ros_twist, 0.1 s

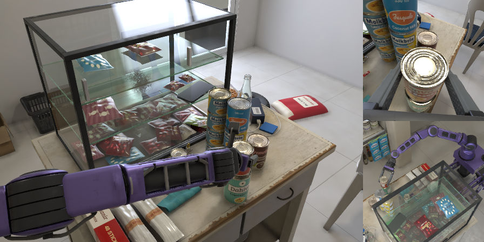R 808 -159 952, 76 38 -53, 45 -89 0, 66. Camera 260 -613 1550, 49 66 -57, 80 -59 0

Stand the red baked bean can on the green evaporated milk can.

twist: {linear: {x: -0.005, y: -0.002, z: -0.027}, angular: {x: 0.00, y: 0.00, z: 0.00}}
gripper: {position: 0.056}
